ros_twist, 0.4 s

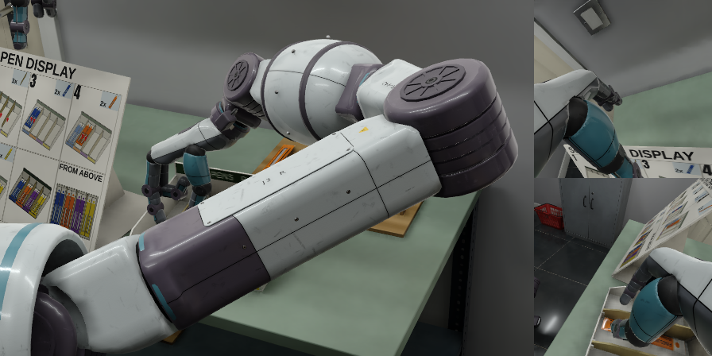R 556 -252 84, -29 12 -95, 35 94 1, 14, tips 21 34 153, 23 82 155, 9 54 91. L 784 6 321, 0 0 -100, -100 0 0, 119, tips 22 14 152, 30 -130 154, 6 -130 154. Base. Camera -589 -543 852, 85 10 -52, 9 -99 -5

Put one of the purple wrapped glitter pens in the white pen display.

right_twist: {linear: {x: 0.012, y: -0.128, z: 0.108}, angular: {x: -0.14, y: -0.35, z: 0.01}}
right_gripper: {position: 0.014}
right_thumb: {thumb_x: 0.000, thumb_y: 0.000, thumb_z: 0.000}
right_index: {index_x: 0.000, index_y: 0.000, index_z: 0.000}
right_middle: {middle_x: 0.000, middle_y: 0.000, middle_z: 0.000}
left_twist: {linear: {x: 0.000, y: 0.000, z: 0.000}, angular: {x: 0.00, y: 0.00, z: 0.00}}
left_gripper: {position: 0.119}
left_thumb: {thumb_x: 0.000, thumb_y: 0.000, thumb_z: 0.000}
left_index: {index_x: 0.000, index_y: 0.000, index_z: 0.000}
left_middle: {middle_x: 0.000, middle_y: 0.000, middle_z: 0.000}
cmd_vel: {linear: {x: 0.000, y: 0.000}, angular: {z: 0.000}}
